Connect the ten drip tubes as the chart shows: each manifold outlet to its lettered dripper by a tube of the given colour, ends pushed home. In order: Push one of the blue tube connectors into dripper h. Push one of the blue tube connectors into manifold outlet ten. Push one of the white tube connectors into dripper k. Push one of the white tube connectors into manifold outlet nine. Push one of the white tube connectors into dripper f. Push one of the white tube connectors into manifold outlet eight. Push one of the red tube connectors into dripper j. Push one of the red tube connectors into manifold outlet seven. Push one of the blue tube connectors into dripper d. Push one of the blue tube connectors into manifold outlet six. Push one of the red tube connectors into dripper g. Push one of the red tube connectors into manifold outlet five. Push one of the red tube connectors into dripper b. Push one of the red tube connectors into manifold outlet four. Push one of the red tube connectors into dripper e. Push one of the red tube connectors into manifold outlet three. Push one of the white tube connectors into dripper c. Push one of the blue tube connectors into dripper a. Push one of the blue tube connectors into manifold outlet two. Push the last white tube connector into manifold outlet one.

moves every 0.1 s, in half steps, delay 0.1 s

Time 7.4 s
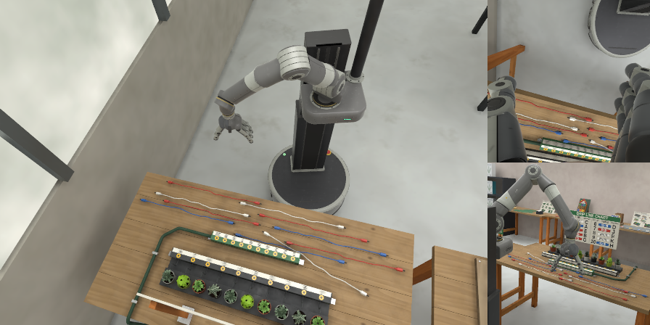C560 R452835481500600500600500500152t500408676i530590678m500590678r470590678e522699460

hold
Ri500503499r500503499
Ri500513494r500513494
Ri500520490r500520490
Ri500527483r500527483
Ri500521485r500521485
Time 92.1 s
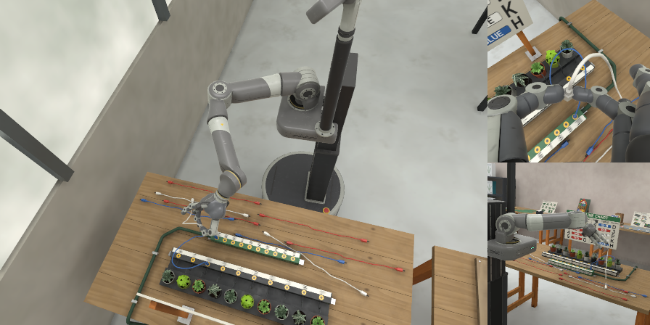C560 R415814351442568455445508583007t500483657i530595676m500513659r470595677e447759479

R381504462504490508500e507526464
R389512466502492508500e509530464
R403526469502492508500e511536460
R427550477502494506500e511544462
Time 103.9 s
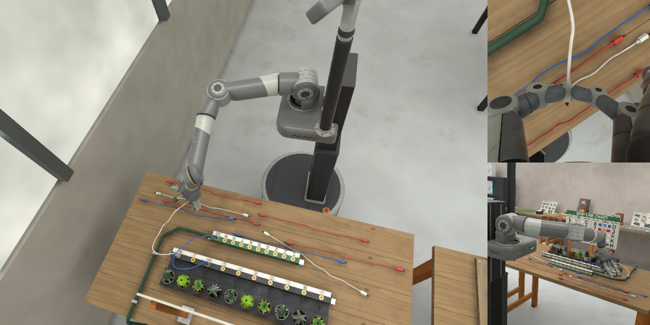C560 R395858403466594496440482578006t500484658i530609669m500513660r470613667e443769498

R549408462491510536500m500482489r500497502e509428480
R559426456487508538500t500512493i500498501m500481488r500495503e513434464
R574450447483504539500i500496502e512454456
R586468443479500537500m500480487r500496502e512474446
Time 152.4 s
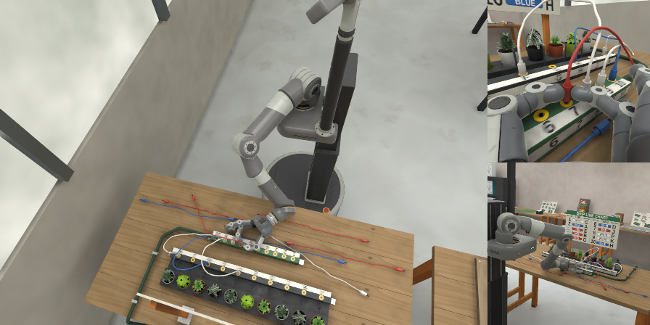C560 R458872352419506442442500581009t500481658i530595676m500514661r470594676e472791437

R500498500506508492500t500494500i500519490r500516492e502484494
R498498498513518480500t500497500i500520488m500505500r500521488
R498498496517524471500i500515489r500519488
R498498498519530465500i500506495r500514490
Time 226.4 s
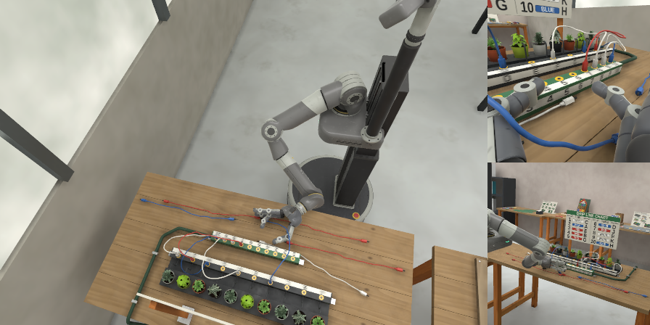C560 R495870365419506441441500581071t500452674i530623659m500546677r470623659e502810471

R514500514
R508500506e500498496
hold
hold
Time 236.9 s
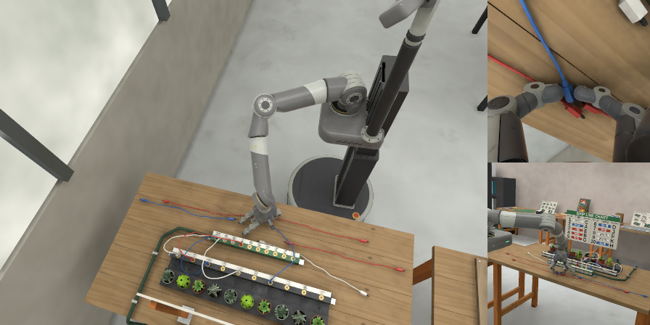C560 R489887385500600500405500468012t500481658i530625657m500517660r470625657e494768470

Rt500504498i500493506m500492496r500493506
Ri500492506m500495498r500492506
Ri500494505r500494505
Rt500504499i500495503m500494498r500495503
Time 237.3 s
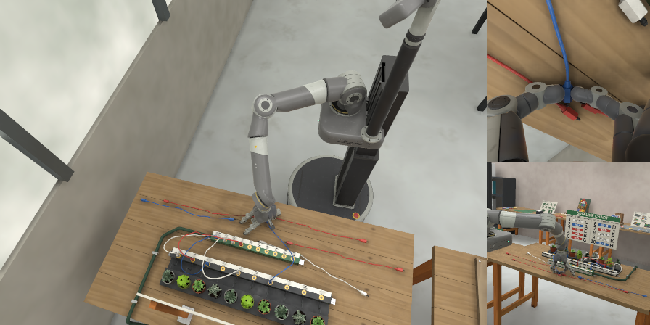C560 R489887385500600500405500468007t500482657i530617663m500513659r470617663e494768470

Rt500505498i500496503m500493497r500496503
Rt500506497m500492496
Rt500507497i500497502m500490495r500497503
Ri500496503r500496503
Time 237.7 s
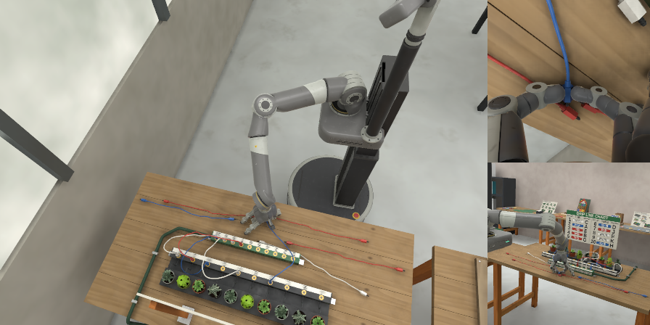C560 R489887385500600500405500468007t500483657i530615665m500513659r470615665e494768470

Rt500507497i500496503m500489494
Rt500508496i500496503m500487493r500498501
R502500500500502500500i500495503r500497502
R502496500t500509496m500486492r500495503
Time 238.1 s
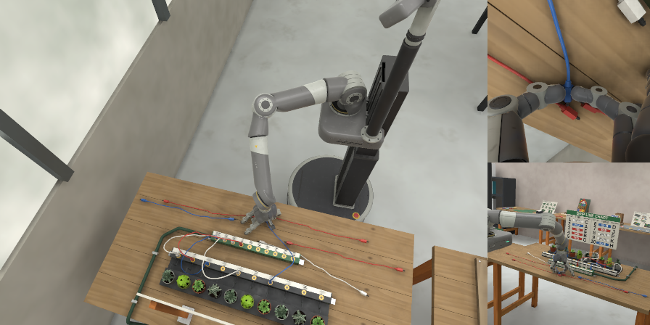C560 R489886385499600499405499469006t500484657i530612667m500513660r470613666e494767470

R500486500498506502500i500495503m500485491r500495503
R500474500496512508500t500509495i500496503m500484491r500495503e500472506
R498458498493518516500e502452508
R498444492487524524500t500510494i500497502m500483489r500497502e506438504
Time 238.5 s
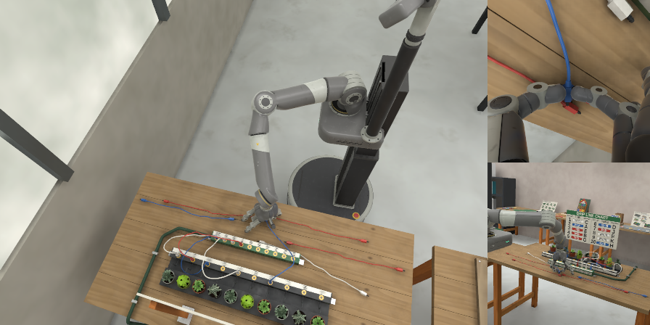C560 R489883385494600497403493475006t500484658i530608670m500513660r470608669e494764471

R495434484483530529500
R491426478481532531500t500511494i500497501m500481489r500497502
R489422474479532531500
R487420472475532531500t500512493i500498501m500480487r500497502e523436481
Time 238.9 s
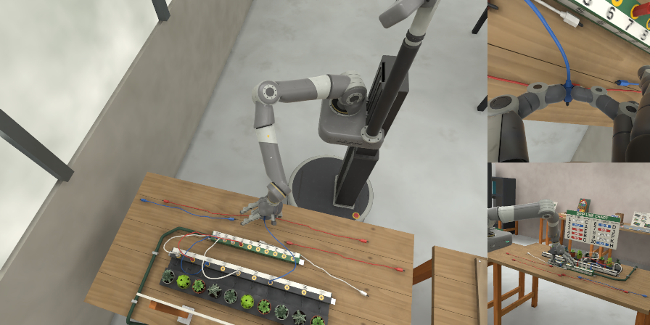C560 R487865380467594487406467504006t500484658i530604672m500513660r470605671e498743469

R485422471473532531500e521450483
R483428469471532529500t500513492i500498502m500479485r500497501
R481438463467530527500
R476450457465526527500i500497502m500477485r500497501
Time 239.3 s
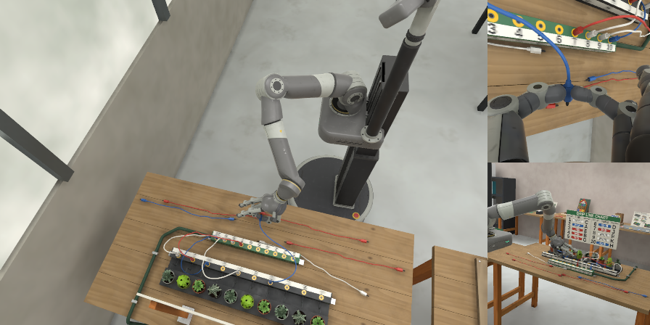C560 R483850373446582479417454531006t500484658i530603673m500513660r470602673e502735466

R472464451461522525500e501516474
R468478447457518524500t500514491i500499500m500476483r500498501e491538480
R466486443455514522500t500515491i500499500r500497502e487552480
R466492443453510520500i500498501m500475482e485564482
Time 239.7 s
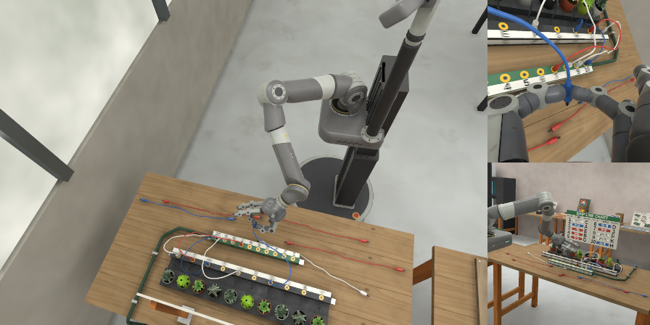C560 R476843362429562467432454558006t500484658i530600674m500513660r470599674e503737460

R468502449451508518500t500516490i500496502r500497501e484574487
R473516459449506516500e482590493
R479532473449504516500i500497501m500474481r500498501e482608497
R487550484449502516500
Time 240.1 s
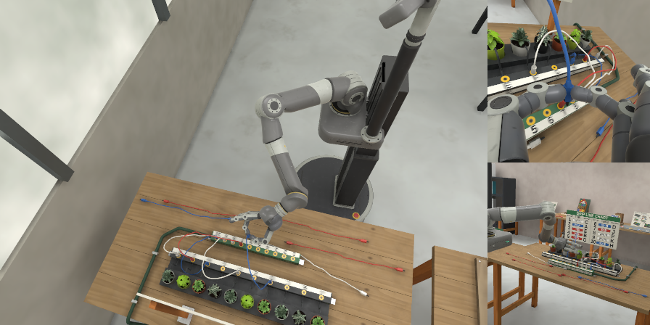C560 R470843351421538452441472576005t500484658i530597676m500513660r470596675e500752457

R494562494452500514500
R498572500456498512500
R500570504464496511500
R500566506476496507500
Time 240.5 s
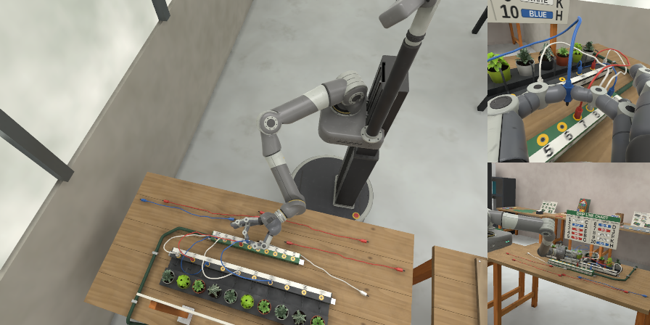C560 R468856349418513444443494582005t500484658i530595676m500513660r470595676e498778457

R500556504486498504500
R500544502
R500534502
R500522502
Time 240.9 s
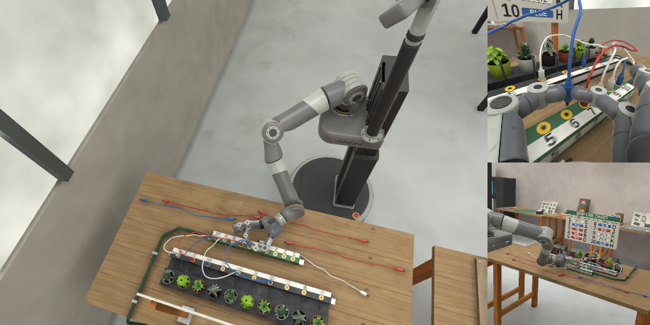C560 R468866349419506442442500581005t500484658i530595676m500513660r470595676e501793456

R500512502
R500504502
hold
hold
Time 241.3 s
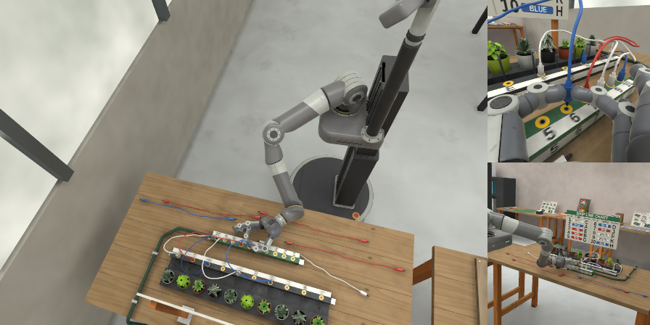C560 R469869349419506442442500581005t500484658i530595676m500513660r470595676e502795456

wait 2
R500502498
R498506498
R500510498
R500510500
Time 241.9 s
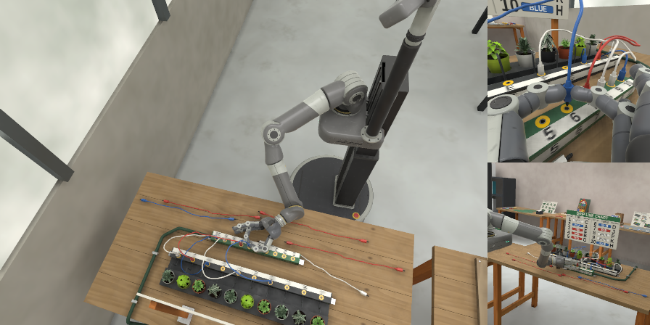C560 R468869349419506442442500581005t500484658i530595676m500513660r470595676e502795455

R500512500
R500512500
R502508500
hold
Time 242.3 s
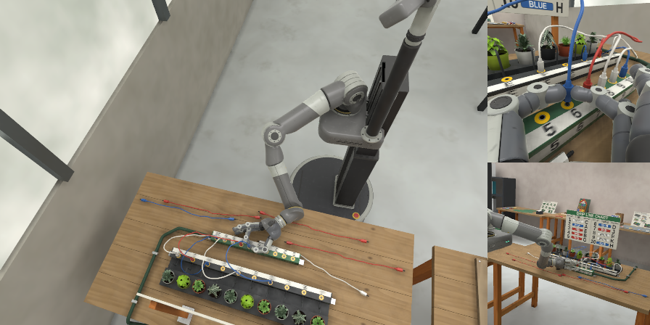C560 R468872349419506442442500581005t500484658i530595676m500513660r470595676e503797455

hold
R500506500
R500510500
R500514502
R500514500t500515491i500499500m500474480r500499500
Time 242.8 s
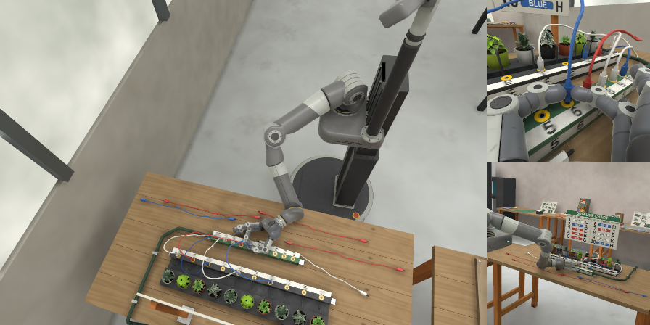C560 R468873349419505442442500581005t500484658i530595676m500513660r470595676e503798454

R500518500
R500522502
R500524500
R500528500t500516490m500475483
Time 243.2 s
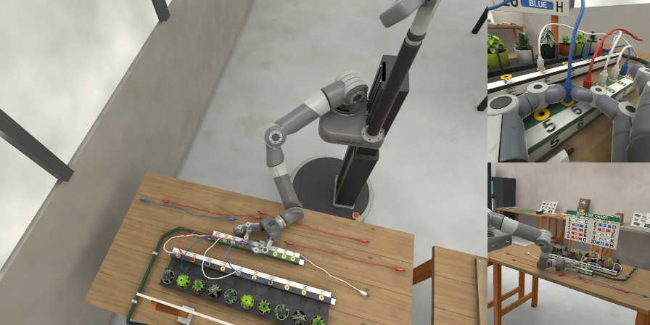C560 R468873349419505442442500581005t500484658i530594676m500513660r470594676e504799454

R500526500
hold
hold
hold
R498510500t500508495m500486492
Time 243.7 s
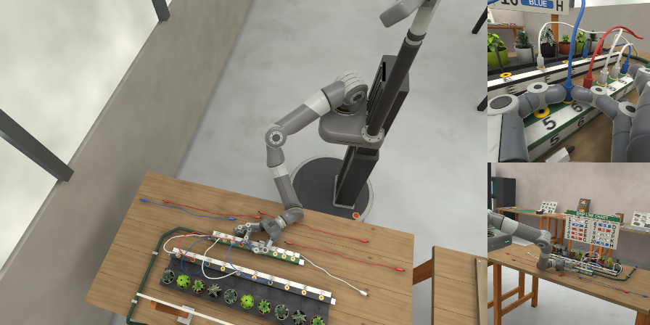C560 R468874349419505442442500581005t500484657i530594676m500513660r470594676e504800454

R500500500t500500499m500499500
R500498500t500498500m500501500
R498498500t500497500m500503500
Rt500496500m500504500
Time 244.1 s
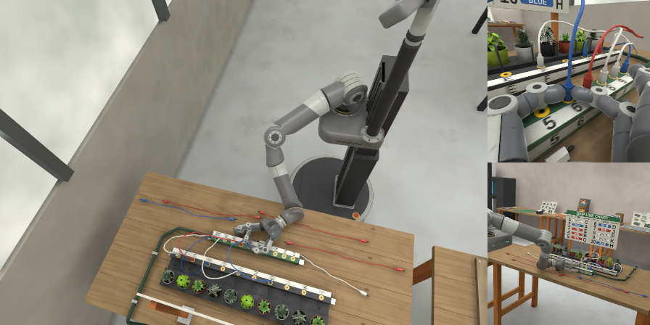C560 R469874349419506442442500581008t500483657i530594676m500514660r470594676e503799454

Rt500493501i500509496m500508500r500509496
Rt500493500i500516492m500506500r500516491
Rt500497500i500517491r500517491
Ri500516489r500516490
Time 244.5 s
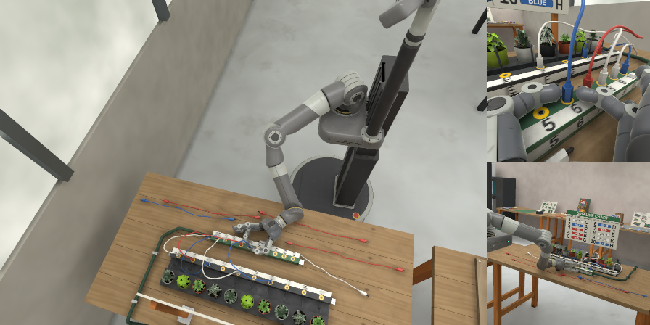C560 R468874349419506442442500581022t500476658i530609669m500521660r470608669e503799454

Ri500515489r500513491
Ri500511491r500511491
hold
Ri500503498
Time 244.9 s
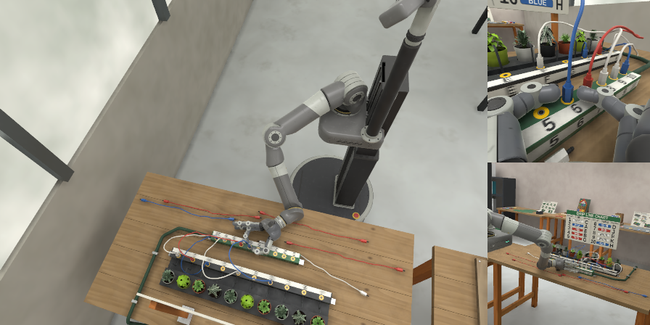C560 R468874349419506442442500581022t500476657i530623658m500521660r470622659e503799454

R504498502r500502498
R508494506
R514484512500500498500e490482510
R523470517500498494500
